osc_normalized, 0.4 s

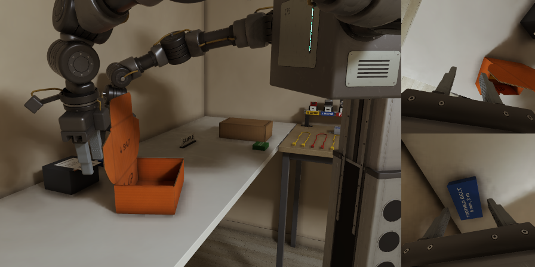R 661 -411 849, 14 10 -98, -78 63 -5, 78. L 622 128 982, -4 -22 -97, -19 -96 22, 48. Base. Camera 494 782 1191, -15 -96 -23, -99 15 0

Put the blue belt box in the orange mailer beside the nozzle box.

[0.020, 0.016, -0.157, 0.000, 0.000, 0.000, -0.42, 0.000, 0.000, 0.000, 0.000, 0.000, 0.000, 0.12, 0.000, 0.000, 0.000]
